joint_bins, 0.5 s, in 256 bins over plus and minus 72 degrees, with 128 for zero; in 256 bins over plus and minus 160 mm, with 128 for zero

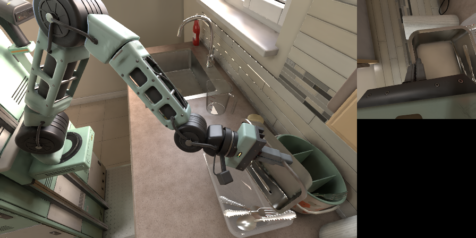R joints -1 33 -34 109 -6 -37 -75, 844 -422 1187, 87 -46 -19, -23 -3 -97, 3. Torso joints 722. Camera 575 -562 1551, 13 67 -73, 97 -23 -4

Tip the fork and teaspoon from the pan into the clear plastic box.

133 131 131 143 135 90 135 1 128
